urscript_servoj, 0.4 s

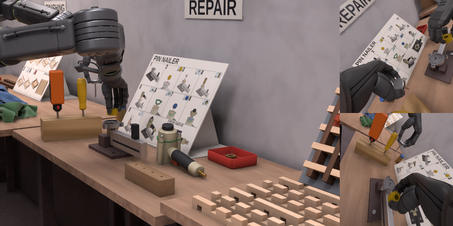R joints 107 54 -112 122 81 -43 22, 463 -112 137, -1 0 -100, 63 78 0, 20, tips 13 24 104, 17 56 105, 3 58 105, -10 52 102, -23 54 91. L joints 119 43 -116 115 78 -50 51, 515 95 197, 0 0 -100, -88 47 0, 23, tips 12 -21 104, 18 -57 106, 3 -56 105, -11 -49 102, -23 -52 91. Torso joints 645. Base. Camera -239 -1509 422, 53 82 -19, 84 -54 0
servoj([1.8660, 0.9444, -1.9506, 2.1328, 1.4171, -0.7487, 0.3789]) # right
rq_move(191) # right
set_thumb([0.013, 0.024, 0.104]) # right
set_index([0.017, 0.056, 0.105]) # right
set_middle([0.003, 0.058, 0.105]) # right
set_ring([-0.010, 0.052, 0.102]) # right
set_little([-0.023, 0.054, 0.091]) # right
servoj([2.0818, 0.7468, -2.0211, 2.0109, 1.3681, -0.8702, 0.8871]) # left
rq_move(184) # left
set_thumb([0.012, -0.021, 0.104]) # left
set_index([0.018, -0.057, 0.106]) # left
set_middle([0.003, -0.056, 0.105]) # left
set_ring([-0.011, -0.049, 0.102]) # left
set_little([-0.023, -0.052, 0.091]) # left
set_torso([0.645])
set_base([0.000, 0.000, 0.0000])

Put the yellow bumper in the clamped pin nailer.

servoj([1.8113, 0.7465, -1.9157, 2.0187, 1.3098, -0.7489, 0.5711]) # right
rq_move(239) # right
set_thumb([0.015, 0.044, 0.097]) # right
set_index([0.017, 0.042, 0.101]) # right
set_middle([0.003, 0.049, 0.102]) # right
set_ring([-0.010, 0.050, 0.102]) # right
set_little([-0.023, 0.053, 0.091]) # right
rq_move(230) # left
set_thumb([0.014, -0.038, 0.100]) # left
set_index([0.018, -0.045, 0.102]) # left
set_middle([0.004, -0.051, 0.103]) # left
